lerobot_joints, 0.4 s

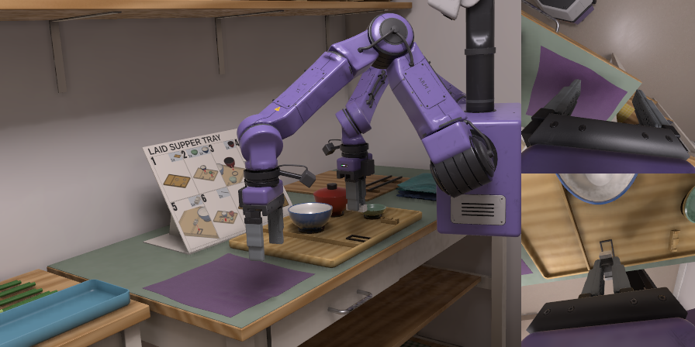R joints 133 16 66 118 -33 -77 -56, 340 7 900, 0 -1 -100, -30 -95 1, 19. L joints 154 -11 -38 112 48 -66 -32, 417 423 923, 0 0 -100, 0 100 0, 94. Torso joints 631. Base. Camera -33 1514 1304, 38 -91 -20, -93 -37 -7
{"right_j1.pos": 133.3, "right_j2.pos": 15.6, "right_j3.pos": 65.6, "right_j4.pos": 117.6, "right_j5.pos": -33.1, "right_j6.pos": -77.5, "right_j7.pos": -55.8, "right_grip.pos": 20, "left_j1.pos": 153.8, "left_j2.pos": -11.4, "left_j3.pos": -38.5, "left_j4.pos": 112.4, "left_j5.pos": 47.8, "left_j6.pos": -66.1, "left_j7.pos": -32.0, "left_grip.pos": 100, "t1.pos": 631.5, "forward.pos": 0.0, "left.pos": 0.0, "turn_left.pos": 0.0}

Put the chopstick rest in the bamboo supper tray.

{"right_j1.pos": 128.3, "right_j2.pos": 12.5, "right_j3.pos": 62.1, "right_j4.pos": 119.0, "right_j5.pos": -42.5, "right_j6.pos": -69.9, "right_j7.pos": -54.1, "right_grip.pos": 0, "left_j1.pos": 153.8, "left_j2.pos": -11.3, "left_j3.pos": -38.5, "left_j4.pos": 112.4, "left_j5.pos": 47.8, "left_j6.pos": -66.1, "left_j7.pos": -32.1, "left_grip.pos": 100, "t1.pos": 631.8, "forward.pos": 0.0, "left.pos": 0.0, "turn_left.pos": 0.0}
